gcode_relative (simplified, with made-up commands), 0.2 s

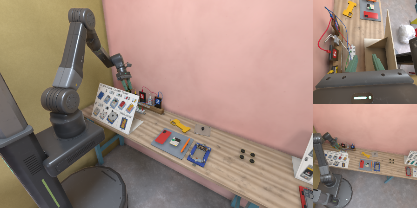R 533 14 212, -19 -55 -81, -97 -3 25, 44. Base. Camera -229 -712 711, 72 45 -52, 54 -84 2

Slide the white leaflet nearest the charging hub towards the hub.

G91 G1 X-26.7 Y3.4 Z28.6 A-3.1 B6.6 C0.8 S43.7
